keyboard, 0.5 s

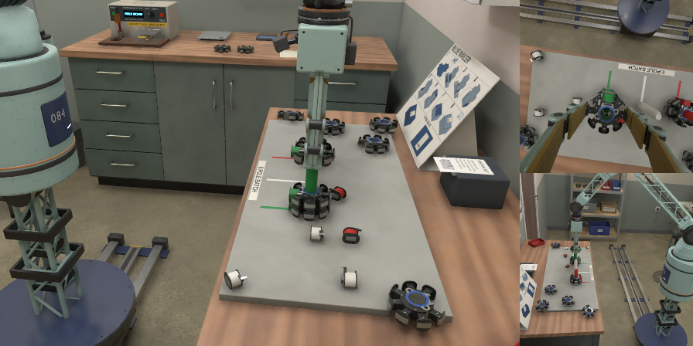R 111 371 820, 0 100 0, 12 0 99, 86. Base. Camera 1384, 1 46 89, 100 -1 0

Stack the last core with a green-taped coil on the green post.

> f12 x10
